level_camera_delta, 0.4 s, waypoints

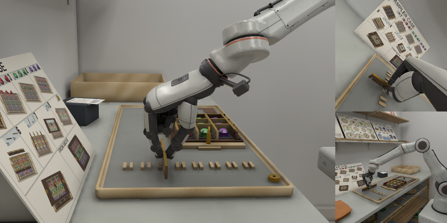R -2 270 748, -9 97 21, -100 -10 1, 0, tips 21 55 176, 23 76 178, 9 61 97, -14 57 86, -30 57 78. Base. Camera 332, 0 23 97, 100 -2 0

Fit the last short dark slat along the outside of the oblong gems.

R519445532499531499500t501513496i502486495m500501494r499501495l500502495 B500500500
